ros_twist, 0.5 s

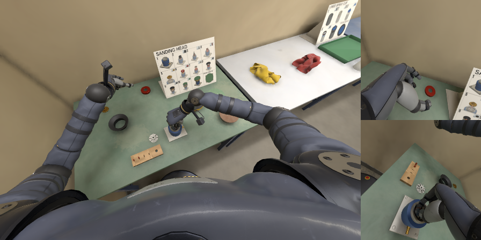R 402 -25 94, 0 0 -100, -17 99 0, 0, tips 15 39 124, 17 53 126, 6 45 63, -10 43 56, -22 42 51. L 629 201 241, 53 -53 -66, -71 -71 0, 40, tips 15 -9 124, 15 -84 125, 6 -43 74, -10 -40 66, -21 -39 60. Base. Camera 115 -9 690, 48 -7 -87, -14 -99 0

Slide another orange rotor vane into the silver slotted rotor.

right_twist: {linear: {x: 0.000, y: 0.000, z: -0.002}, angular: {x: 0.00, y: 0.00, z: 0.00}}
right_gripper: {position: 0.007}
right_thumb: {thumb_x: -0.001, thumb_y: -0.016, thumb_z: 0.001}
right_index: {index_x: -0.003, index_y: 0.024, index_z: 0.000}
right_middle: {middle_x: 0.000, middle_y: -0.001, middle_z: 0.009}
right_ring: {ring_x: 0.001, ring_y: -0.002, ring_z: 0.008}
right_little: {little_x: 0.000, little_y: -0.003, little_z: 0.006}
left_twist: {linear: {x: 0.000, y: 0.000, z: 0.000}, angular: {x: 0.00, y: 0.00, z: 0.00}}
left_gripper: {position: 0.040}
left_thumb: {thumb_x: 0.000, thumb_y: 0.000, thumb_z: 0.000}
left_index: {index_x: 0.000, index_y: 0.000, index_z: 0.000}
left_middle: {middle_x: 0.000, middle_y: 0.000, middle_z: 0.000}
left_ring: {ring_x: 0.000, ring_y: 0.000, ring_z: 0.000}
left_little: {little_x: 0.000, little_y: 0.000, little_z: 0.000}
cmd_vel: {linear: {x: 0.000, y: 0.000}, angular: {z: 0.000}}
